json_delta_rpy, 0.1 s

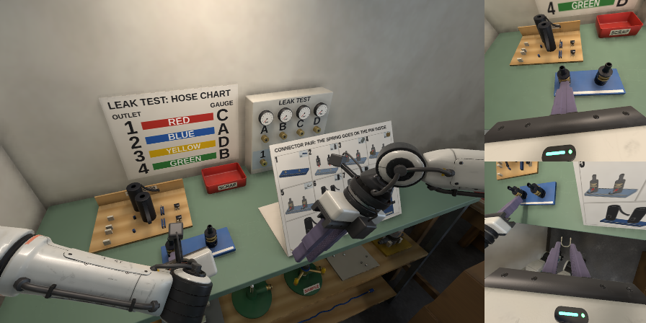R 404 -217 118, 9 43 -90, 8 -90 -42, 24. L 511 64 46, 72 17 -67, 23 -97 0, 0. Base. Camera 156 -20 553, 80 -19 -56, -23 -97 0

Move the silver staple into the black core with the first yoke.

{"right": {"grip": 0.14}, "left": {"position": {"x": 0.5, "y": 0.1, "z": -0.1}}}
